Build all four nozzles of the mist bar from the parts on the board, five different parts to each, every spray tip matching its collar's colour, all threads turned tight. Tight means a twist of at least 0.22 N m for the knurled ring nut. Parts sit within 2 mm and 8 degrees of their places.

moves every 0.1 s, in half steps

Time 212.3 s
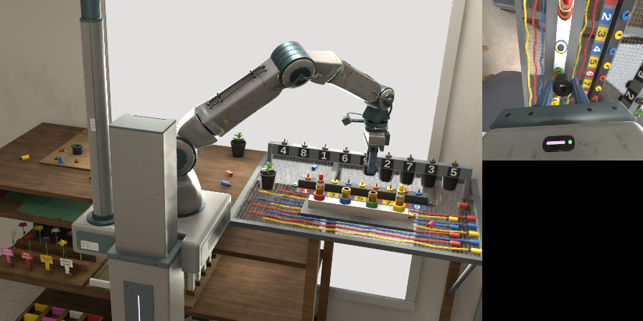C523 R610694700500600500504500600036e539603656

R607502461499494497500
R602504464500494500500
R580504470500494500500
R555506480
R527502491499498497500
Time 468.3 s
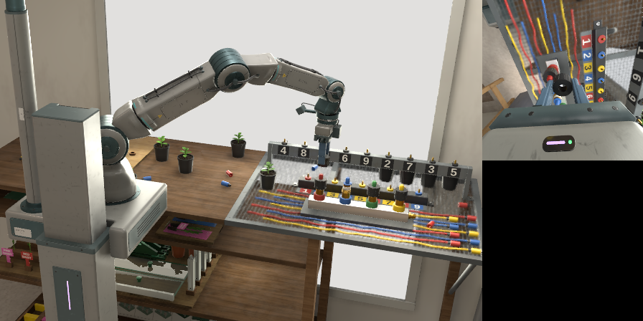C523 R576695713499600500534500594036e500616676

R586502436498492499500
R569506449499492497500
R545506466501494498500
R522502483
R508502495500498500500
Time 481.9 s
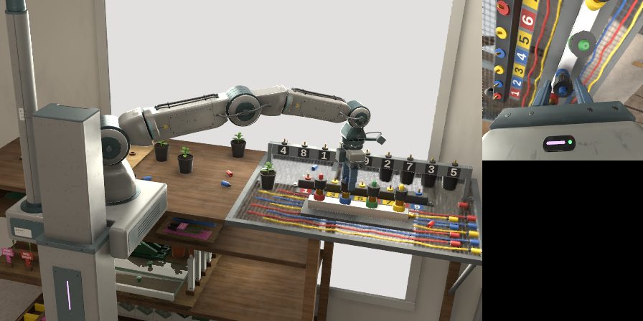C523 R592709702500600499531499405045e508641682

R497500501501392503500
R500500500502392501500
R497502501500392500500
R497498501500392500500
R497500501499392502500
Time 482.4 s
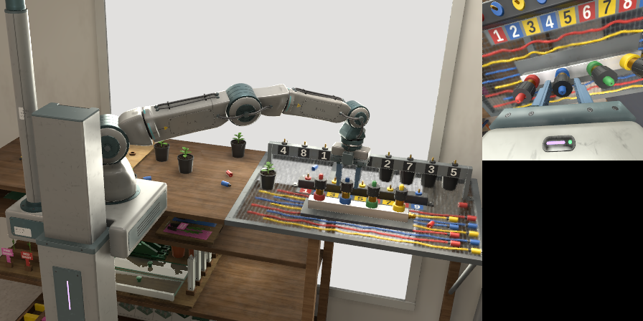C523 R592709702500600500596500472045e508639679

R497500501501392503500
R497500501501392503500
R498498499500392500500
R498500499500390500500
R498500499501390503500
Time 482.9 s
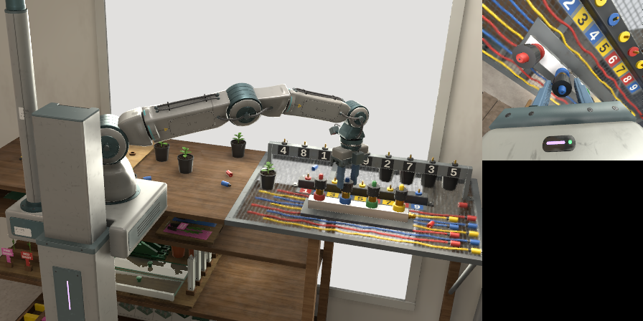C523 R592709702500600500583500556045e508638677

R497500497501392503500
R499500497500416500500
R501498498500456500500
hold
R499502502
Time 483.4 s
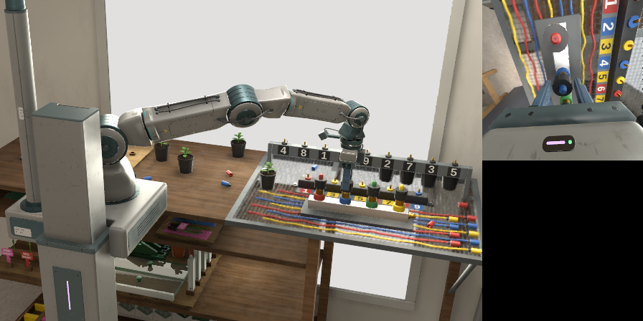C523 R591709702500600500528501596045e509639676

hold
hold
R500500500500500500481
hold
hold
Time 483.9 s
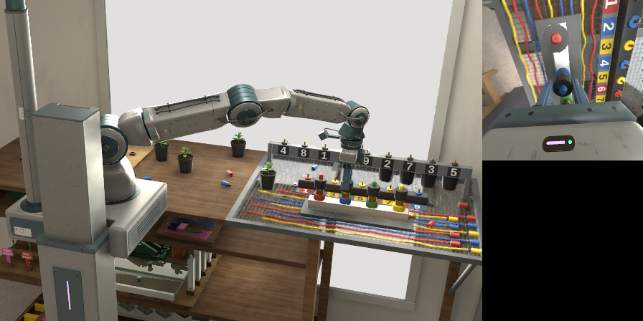C523 R591709702500600500528501596036e509639675

hold
hold
hold
R501500503501544498500
R501500503501588498500
R501500503499608497500
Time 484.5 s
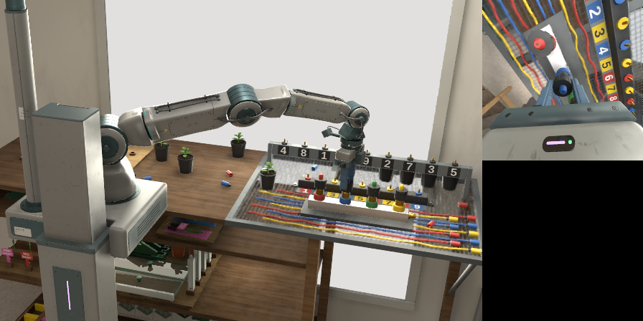C523 R591709702499600500563501578036e509639676

R503500503499608497500
R503500503499608497500
R503500503499608497500
R503500503499610497500
R503500503499610497500
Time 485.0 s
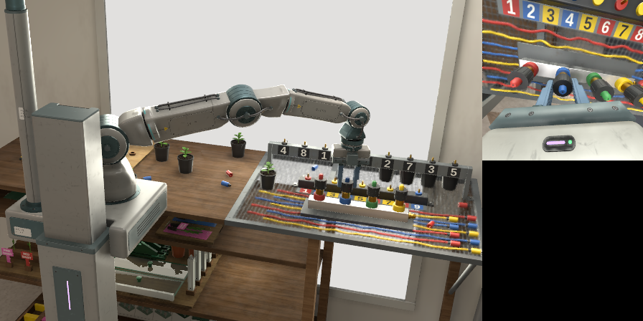C523 R592709702499600500600501490036e508640679

R504500501500608496500
R504500501500608496500
R504500501498608495500
R504500501497608497500
R504498500497610497500
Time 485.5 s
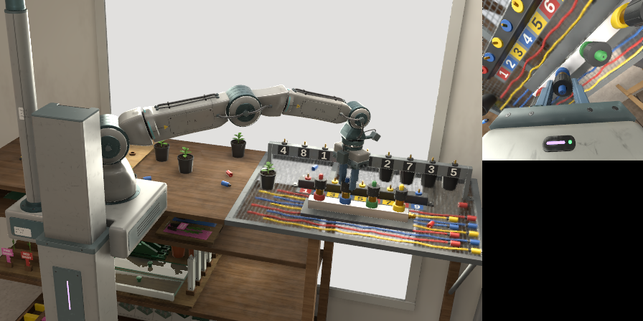C523 R592710702499600501548501412036e508640681

R504498500497610497500
R504498500497608497500
R503498499495608496500
R503498499495608496500
R503498499496610499500
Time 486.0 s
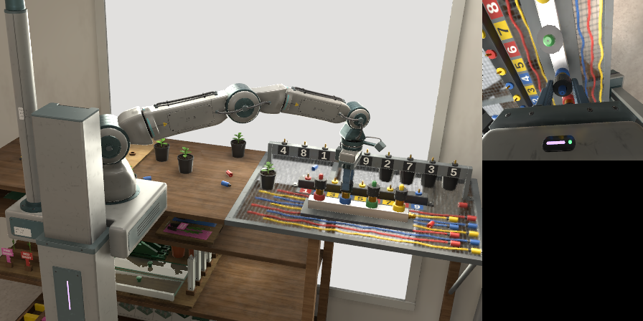C523 R592710702500600501454501411036e507639683

R503498499496610499500
R501498498496608499500
R500498500496608499500
R500498500496608499500
R500498500498608499500
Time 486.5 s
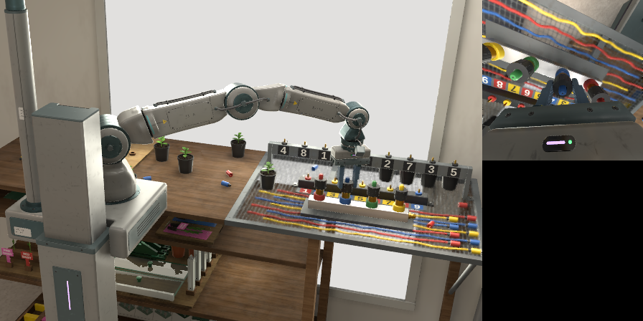C523 R592710701500600500402500480036e506638685

R500498500498602499500e497504501
R500498500498566499500
hold
R500498500501504498500
hold
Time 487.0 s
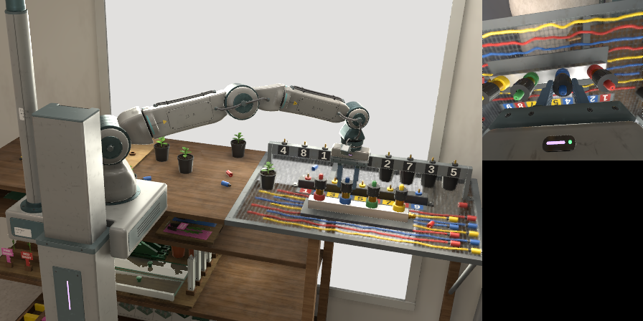C523 R591710701499600500404499528036e506639686

hold
R500498500498500499510
R500498500498500499509
R501500498500492500500
R503500499502456501500
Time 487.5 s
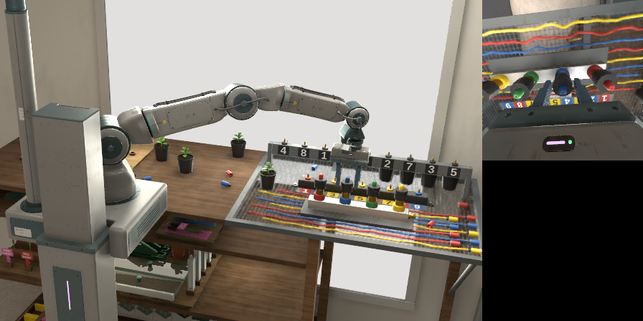C523 R592710701499600500403499523045e506639686

R503500499502416501500
R502500501500396500500
R502500501500392500500
R502500501501392503500
R502500501501392503500
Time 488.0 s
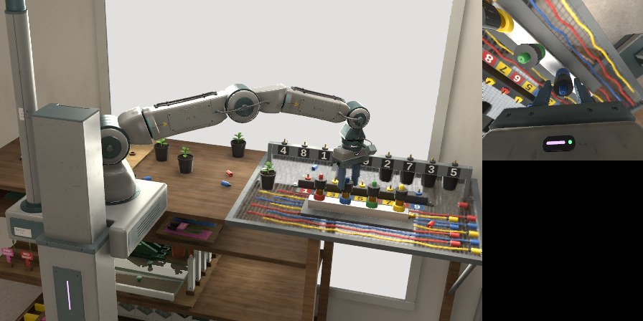C523 R592710701500600500418500443045e507639684

R502500501499392502500
R501500503499392502500
R499500504501392503500
R499500502501392503500
R499498502502390501500
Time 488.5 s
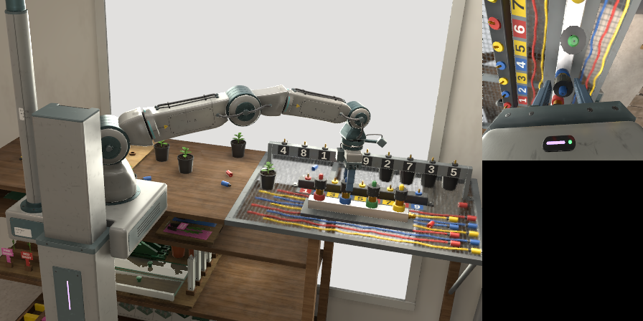C523 R592710702500600500511500401045e508641682

R499500502502390501500
R499500502499392502500
R499500502499392502500
R499498504499392502500
R497498501502392501500
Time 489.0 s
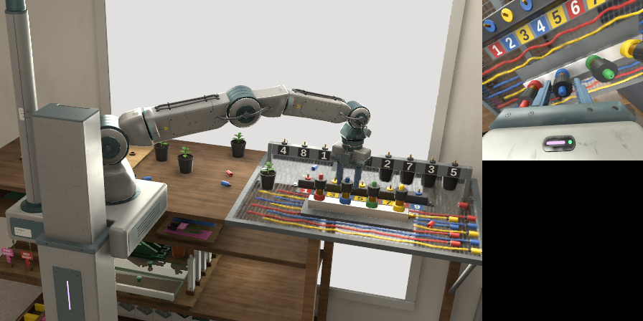C523 R592710703500600499589500454045e508641681

R496500500502392501500
R498500499499392502500
R498500499499392502500
R497500501501392503500
R498498499502390501500
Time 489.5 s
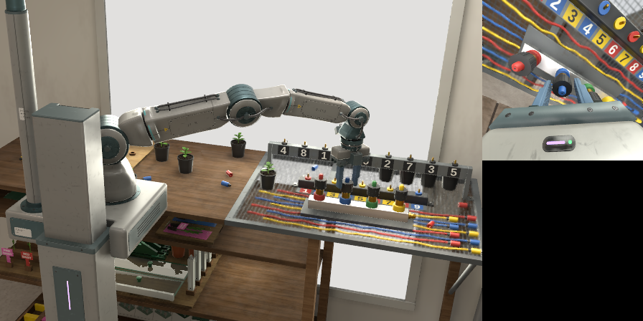C523 R591710703499600500592501539045e508639678

R499500497502390501500
R499500497499392502500
R498500499499400502500
R498500499500436500500
R499500497500474500500
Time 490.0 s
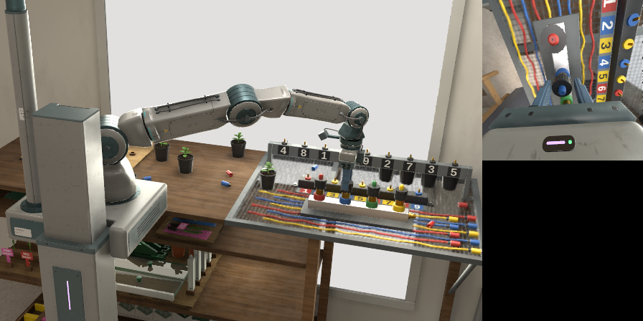C523 R591710702500600499529501596045e508639676

hold
hold
R499500502
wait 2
R499502502
hold
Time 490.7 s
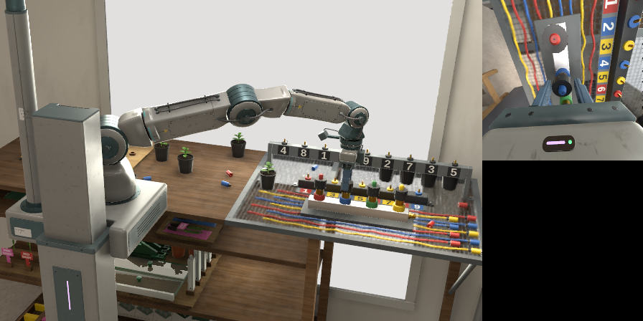C523 R591710702500600499528501596045e508639676

hold
hold
R501498498500500500481
hold
hold
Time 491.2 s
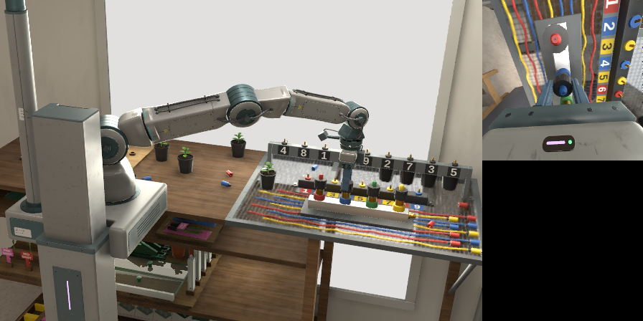C523 R591710702500600499528501596036e508639676

R501500503
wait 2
R501500503501544498500
R500500504501586498500
R502500505501606498500
R502500505501606498500
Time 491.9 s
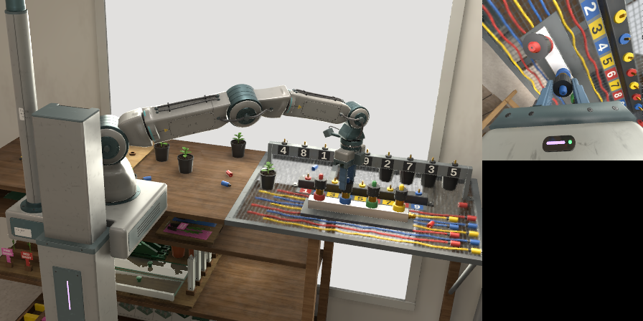C523 R591710702499600499570501571036e508639678

R503500503500606496500e500498500
R503500503500608496500
R503500503500608496500
R503500503499606497500
R504500501499606497500
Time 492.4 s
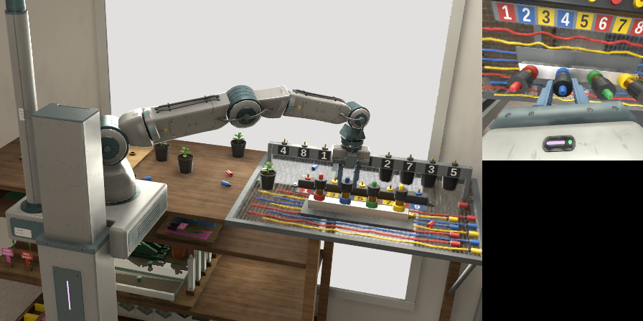C523 R592710702499600500599501483036e508641679

R504500501500608496500
R504500501498608495500
R502500501497608497500
R502500501497608497500
R502500501497606497500
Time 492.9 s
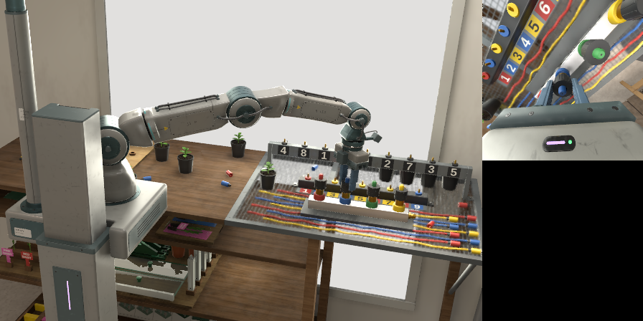C523 R592710702499600501550501413036e508641681

R502500501497606497500
R502498501497608497500
R500498500496608499500
R500498500496608499500
R500498500494606498500
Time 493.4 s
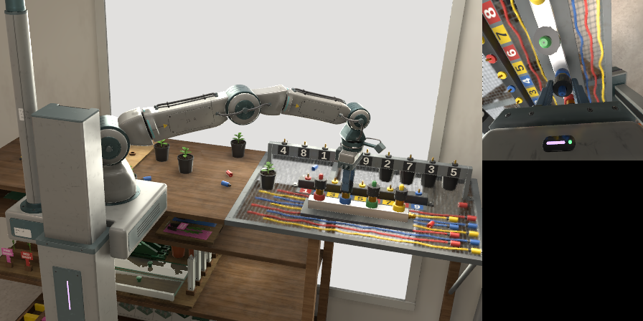C523 R592710701500600501448501414036e507640682

R500498500496606499500
R498498499496608499500
R497498501498608499500
R497498501498608499500
R497498501498602499500
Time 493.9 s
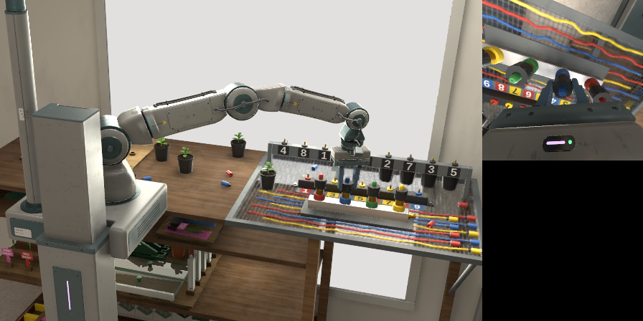C523 R592710701500600500400500494036e506638685

R499498502498578499500
R499498502498550499500
R499498502498536499500
R499498502499534497500
R499498502499534497500
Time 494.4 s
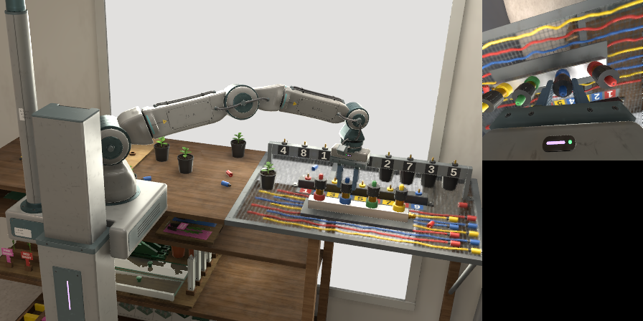C523 R591710701499600500408499539036e506639686

R499498502501532498500
R499498502501522498500
R500500500500496500500
hold
hold
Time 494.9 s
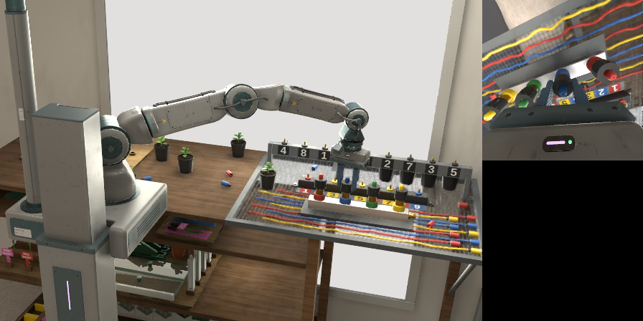C523 R591710701500600500414500551036e506639687

hold
hold
R498500499500496500511
hold
hold
hold
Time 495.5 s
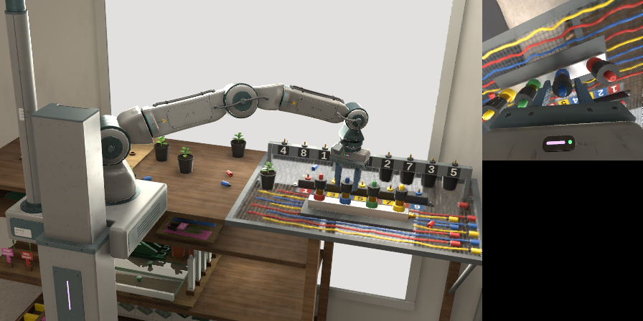C523 R591710701500600500413500550047e506638687

hold
hold
R500482500
R500464500
R500436500
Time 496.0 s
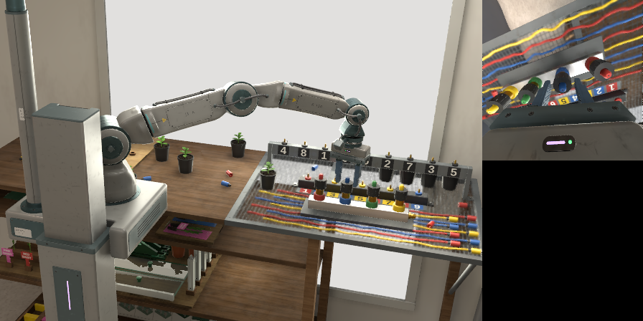C523 R591706701500600500413500549047e506637687

R498418499
R484410496
R467414492
R440428488
R423448484500500500523
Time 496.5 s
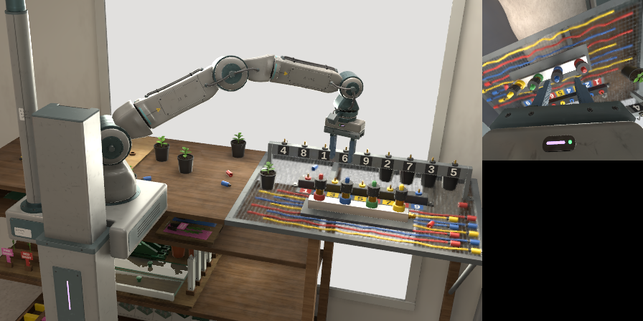C523 R582685699500600500413500549047e498619687

R411468481
R412482479
R429492484
R453496489
R477500493
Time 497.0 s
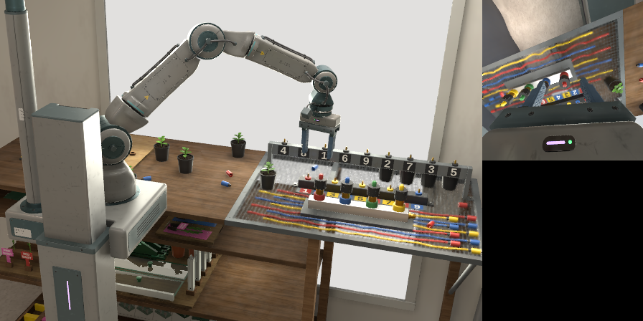C523 R565681695500600500413500549070e482597687

hold
hold
hold
hold
hold
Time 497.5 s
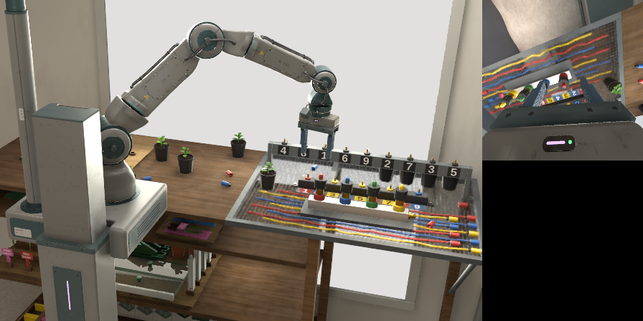C523 R564681695500600500413500549070e482596687

hold
hold
hold
hold
hold
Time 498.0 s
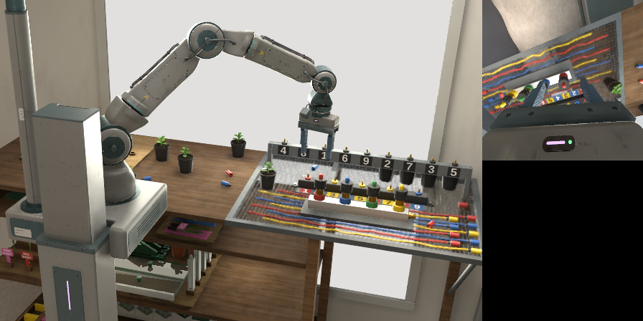C523 R564681695500600500413500549070e482596687

done
